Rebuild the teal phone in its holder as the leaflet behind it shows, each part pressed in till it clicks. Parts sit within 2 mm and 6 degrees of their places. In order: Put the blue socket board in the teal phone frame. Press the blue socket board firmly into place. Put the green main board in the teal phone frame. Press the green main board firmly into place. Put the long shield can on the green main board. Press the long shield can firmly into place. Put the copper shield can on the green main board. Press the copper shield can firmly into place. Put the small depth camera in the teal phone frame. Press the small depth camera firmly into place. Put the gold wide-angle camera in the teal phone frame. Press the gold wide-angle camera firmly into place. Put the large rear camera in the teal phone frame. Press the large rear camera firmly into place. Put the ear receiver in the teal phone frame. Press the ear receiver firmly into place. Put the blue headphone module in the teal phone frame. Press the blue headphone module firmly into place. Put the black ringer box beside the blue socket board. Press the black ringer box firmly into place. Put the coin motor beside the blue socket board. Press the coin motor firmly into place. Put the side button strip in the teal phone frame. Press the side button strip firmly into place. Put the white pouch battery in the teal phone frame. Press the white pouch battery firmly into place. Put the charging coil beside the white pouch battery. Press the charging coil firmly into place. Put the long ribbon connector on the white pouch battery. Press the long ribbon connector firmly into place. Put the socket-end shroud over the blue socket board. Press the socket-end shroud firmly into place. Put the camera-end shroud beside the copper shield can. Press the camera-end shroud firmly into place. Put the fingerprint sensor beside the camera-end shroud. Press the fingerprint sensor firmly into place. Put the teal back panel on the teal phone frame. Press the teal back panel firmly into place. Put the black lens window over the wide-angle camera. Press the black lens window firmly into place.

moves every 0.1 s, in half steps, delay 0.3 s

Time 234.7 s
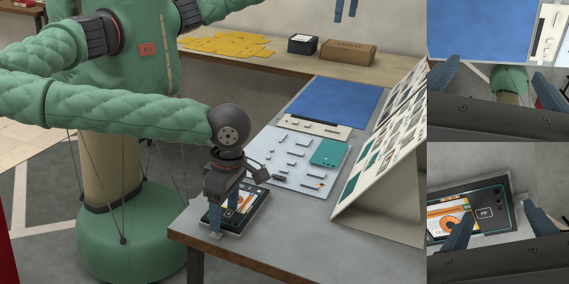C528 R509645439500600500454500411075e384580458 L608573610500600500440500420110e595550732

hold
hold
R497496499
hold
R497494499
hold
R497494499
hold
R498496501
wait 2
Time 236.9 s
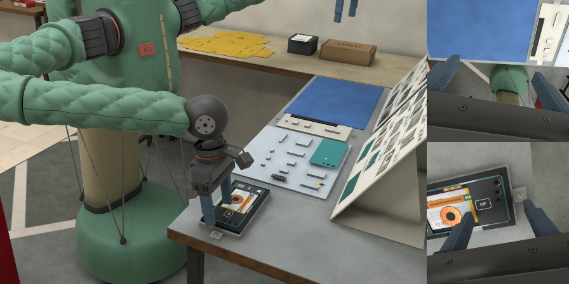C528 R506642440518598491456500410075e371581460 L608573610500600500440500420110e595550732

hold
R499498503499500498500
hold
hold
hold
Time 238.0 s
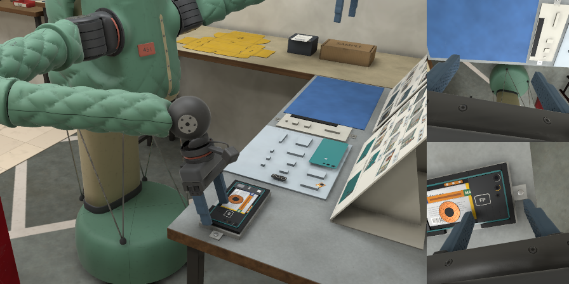C528 R505642441527596487457500410075e364583462 L608573610500600500440500420110e595550731

R510500497511502523500e570486489
R508500498508502521500
R506498499505502513500
R503500501502502508500
R498502501
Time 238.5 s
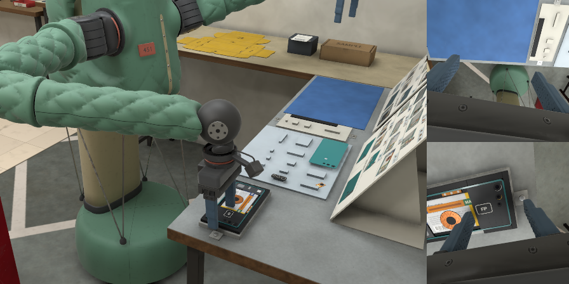C528 R508643439505600498455501411075e379580459 L608573610500600500440500420110e595550731

R498502501
R500500500500500500500
R501500502
hold
hold
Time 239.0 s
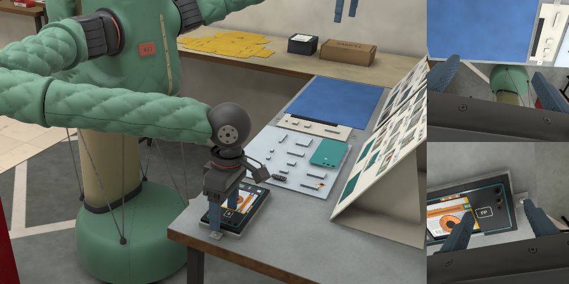C528 R509644439500600500454500411075e384579458 L608573610500600500440500420110e595550732

R499498503500500500497
hold
hold
R498496501500500500497
hold
hold
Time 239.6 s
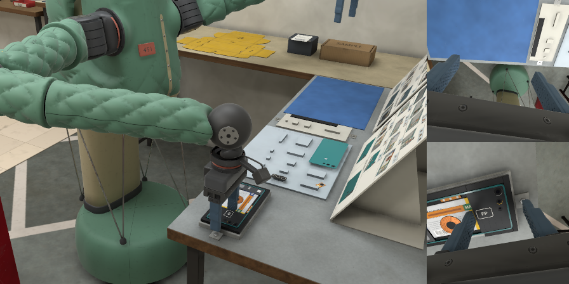C528 R509645439500600500454500411072e384579458 L608573610500600500440500420110e595550732

R498498501
R499498503
hold
hold
R498494501
R498492501
R499490503
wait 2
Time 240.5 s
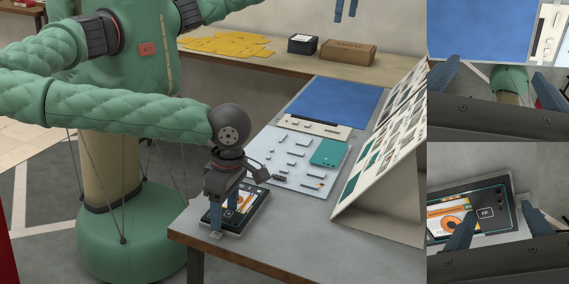C528 R509645439500600501454500411069e384580458 L608573610500600500440500420110e595550731

hold
R498492501500500500460
R499490503500500500460
R501490506500500500460
R504494511500500500460
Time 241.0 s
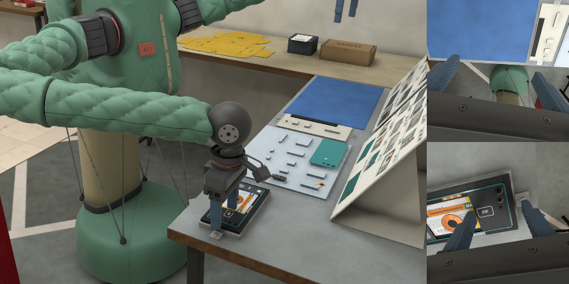C528 R509644439500600500454500411069e384579458 L608573610500600500440500420110e595550732

R505496513498500501473
R506498515
R505498513
R503500510
R501500506
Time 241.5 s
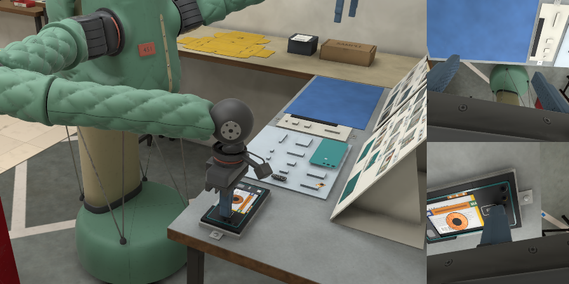C528 R510643441500600500454500411000e384579458 L608573610500600500440500420110e595550732

R499502505
R499502503
R498504501
R499500503
R501500506
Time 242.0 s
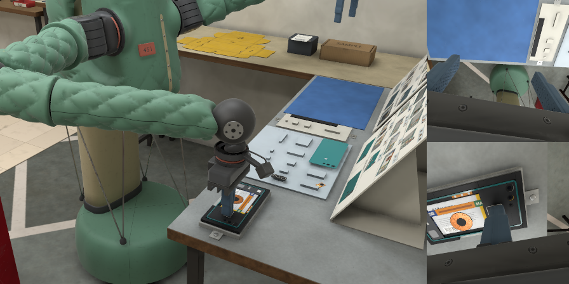C528 R511644443499600500454500411000e385579458 L608573610500600500440500420110e595550732

R501500506
R501500506
hold
R500498504
R500496504
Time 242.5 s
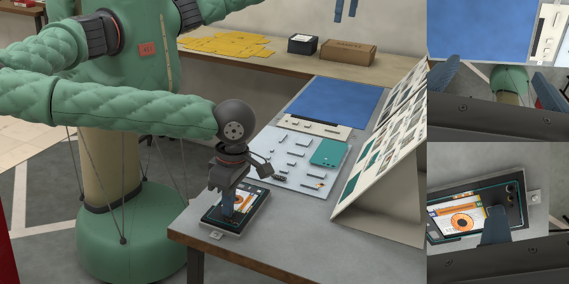C528 R511644443500600500454500411000e386579458 L608573610500600500440500420110e595550732

R498492504
R498490508
R496490516
R494492529
R493494536
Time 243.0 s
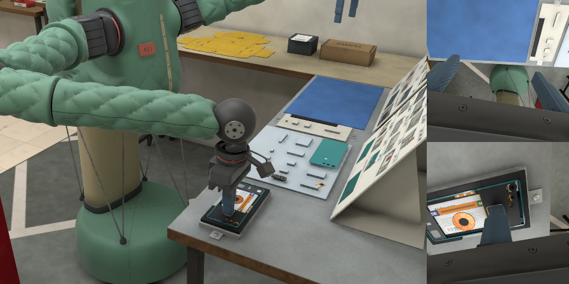C528 R511644444499600500454500411000e386579458 L608573610500600500440500420110e595550731

R495498535e509498499
R497500527e509496499
R497498515
hold
hold
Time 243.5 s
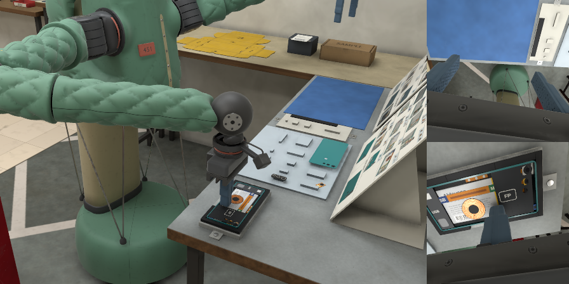C528 R510643451500600500454500411000e384579458 L608573610500600500440500420110e595550732

hold
R498498501
R497500499
hold
R498500501
hold
R499500503
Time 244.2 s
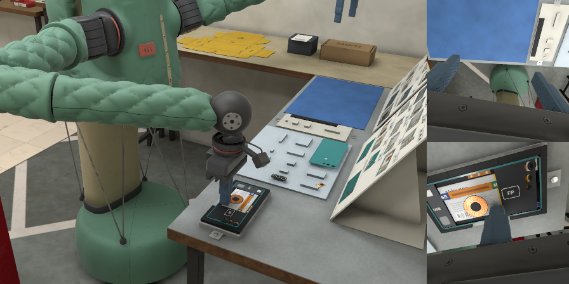C528 R510644452499600500454500411000e384579458 L608573610500600500440500420110e595550731

hold
hold
R498498501
hold
hold
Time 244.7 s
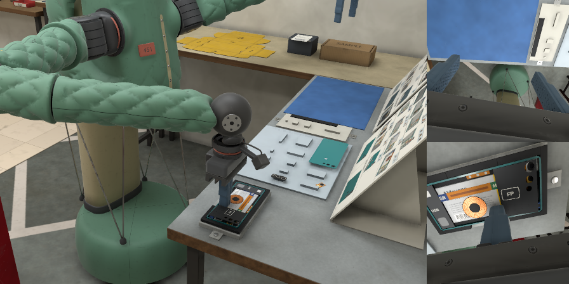C528 R510644452499600500454500411000e384579458 L608573610500600500440500420110e595550731

hold
hold
hold
R500498500
hold
R497498499
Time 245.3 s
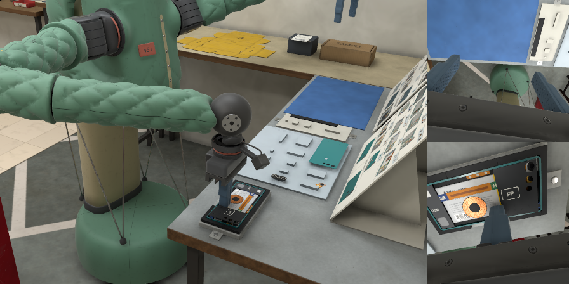C528 R510644452500600500454500411000e384579458 L608573610500600500440500420110e595550731

R497498499
hold
hold
R498498501
hold
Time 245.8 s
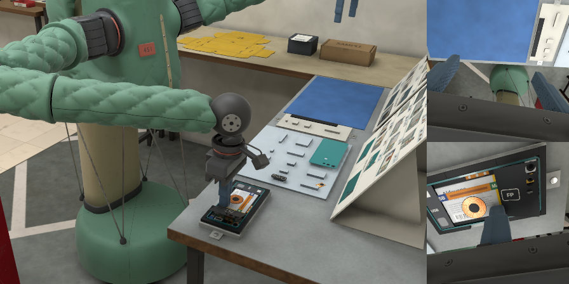C528 R510644451500600500454500411000e384579458 L608573610500600500440500420110e595550731

hold
hold
R498498501
hold
hold
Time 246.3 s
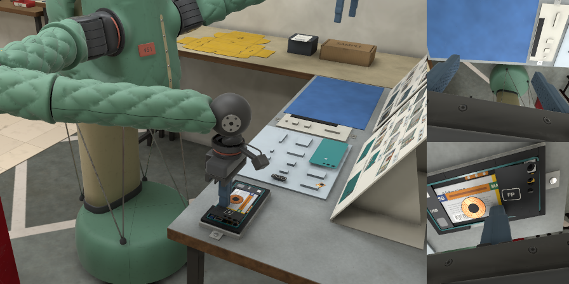C528 R510644451500600500454500411000e384579458 L608573610500600500440500420110e595550731

hold
R499496503
R499494503
R499492503
R500490500
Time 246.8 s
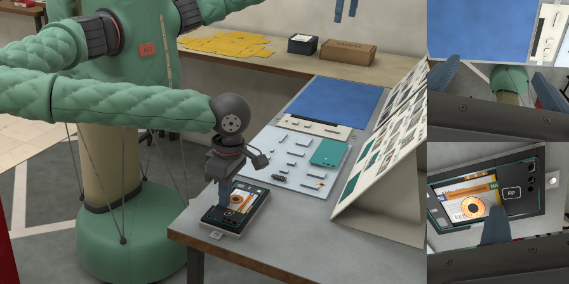C528 R510644451499600500454500411000e383579458 L608573610500600500440500420110e595550731

R500488496
R500490488
R502494480
R502496476
R501496478
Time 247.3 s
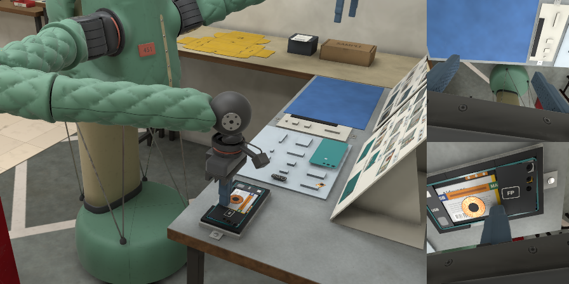C528 R510643451500600500454500411000e383579458 L608573610500600500440500420110e595550731

R500496484
hold
hold
hold
R496496500500500500540
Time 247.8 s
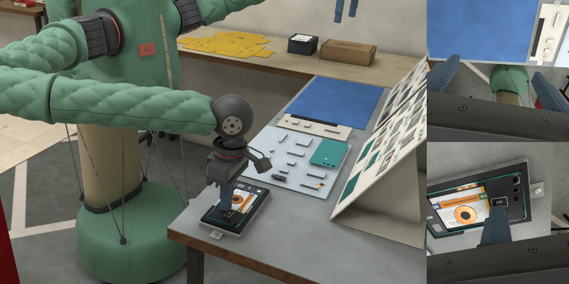C528 R510643445499600500454500411000e384579458 L608573610500600500440500420110e595550731

R491496496500500500540
R487496494499500498540
R482496492499500498540
R482496492500500500535
R484498493
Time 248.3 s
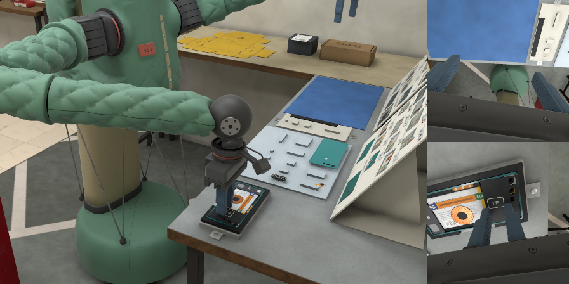C528 R509643444499600500454500411032e384579458 L608573610500600500440500420110e595550731

R488498495
R492500498
R497500502
R499502503
R499502503
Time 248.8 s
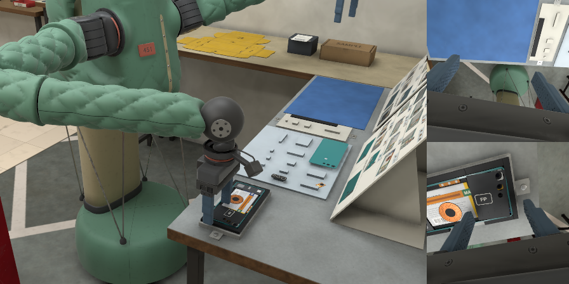C528 R505643442500600500454500411075e380580459 L608573610500600500440500420110e595550731

R498502501
R497500499
R499498498
R499496498
hold
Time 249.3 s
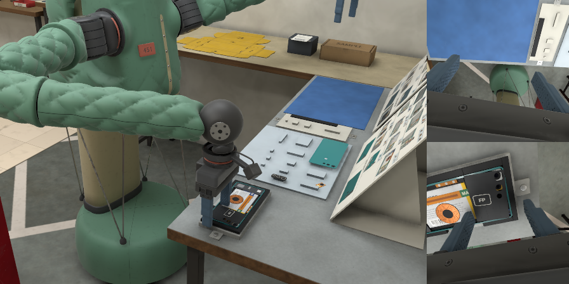C528 R505644442500600500454500411075e379580459 L608573610500600500440500420110e595550731

R497496499
hold
hold
hold
hold
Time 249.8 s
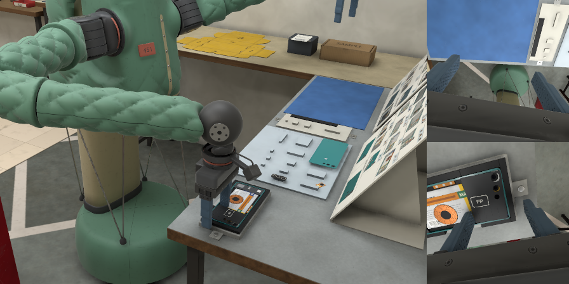C528 R505644441500600500454500411075e379580459 L608573610500600500440500420110e595550731

R498496501
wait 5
R500496504
R501496506
R501494506
R503490505
